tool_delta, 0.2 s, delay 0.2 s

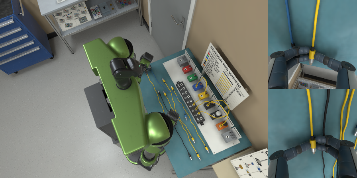R 115 1585 336, 28 96 2, 90 -26 35, 10, tips 0 -12 125, 12 15 131, -12 15 131. L -72 1586 847, 16 98 15, -92 20 -34, 10, tips 0 12 125, 12 -15 131, -12 -15 131. Base. Camera 2434, -10 92 39, 99 11 0

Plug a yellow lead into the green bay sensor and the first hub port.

R500501506500499500490t500512493i500486492m500486492 L501500508500500500490t500488493i500514492m500514492 B500500500
